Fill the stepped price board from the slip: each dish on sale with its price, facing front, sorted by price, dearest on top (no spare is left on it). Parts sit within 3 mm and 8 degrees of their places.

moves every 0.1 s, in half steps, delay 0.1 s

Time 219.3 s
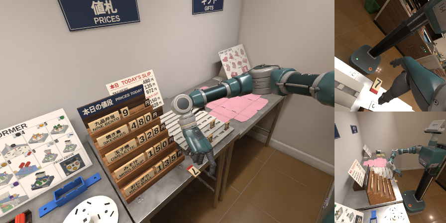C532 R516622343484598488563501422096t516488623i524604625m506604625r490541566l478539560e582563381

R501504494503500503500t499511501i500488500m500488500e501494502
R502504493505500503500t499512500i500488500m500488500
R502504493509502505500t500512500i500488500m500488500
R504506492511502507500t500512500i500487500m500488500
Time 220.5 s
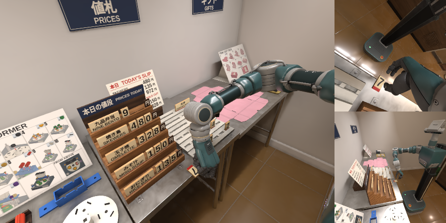C532 R517627341464591521555539427026t515525624i524565625m506566625r490541565l479539559e587560383

R504512486527502517500t500504499i500499499m500499499e498494501
R506512488528502519500t500501500i500501500m500501500r500500501l500500501
R504512489528504519500
R504514489528504519500i500501501
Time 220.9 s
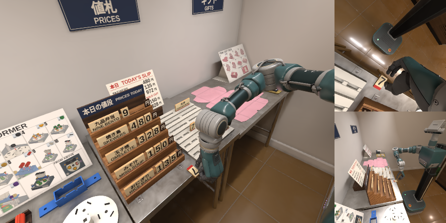C532 R518629339453579540547561436022t515528624i524565625m506565625r490540566l479539560e586560383

R506514488528504519500
R506514488528502519500
R504512489528502519500
R502512490527504517500
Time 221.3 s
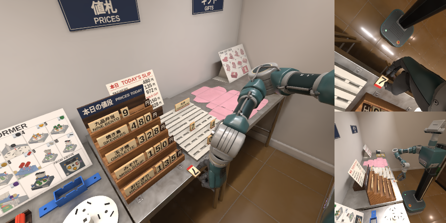C532 R518631338445561556536579450023t515528624i524565626m506565625r490540566l479539560e583565381

R502514490527504517500
R502514490527504517500
R504514492525502515500
R504514492524502514500
